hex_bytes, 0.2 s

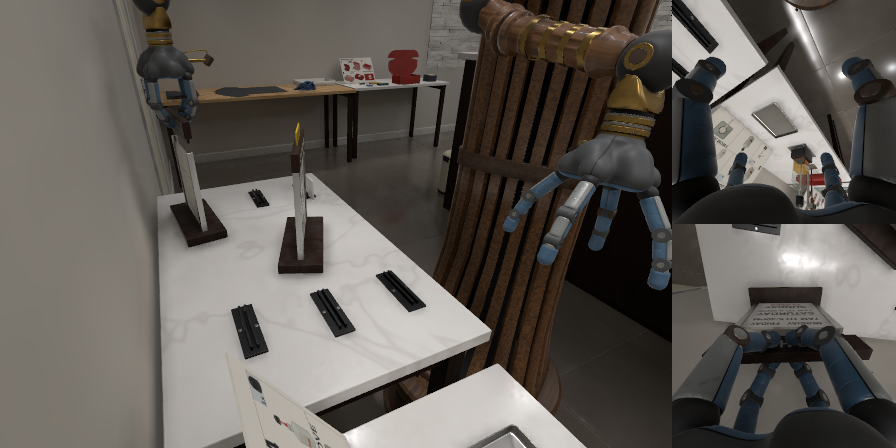R -428 204 974, 0 100 0, -23 0 -97, 21, tips 0 -21 178, 19 -3 177, -2 20 177, -19 4 178. L 391 310 498, -19 97 -17, 78 25 57, 195, tips 0 110 179, 110 0 179, 0 -110 179, -110 0 179. Base. Camera 519, 0 47 88, 100 0 0

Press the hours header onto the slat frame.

8078078297DB81A80EF74800800800800800800800800800800800800800800800800800800000800800800800800800800800800800800800800800800
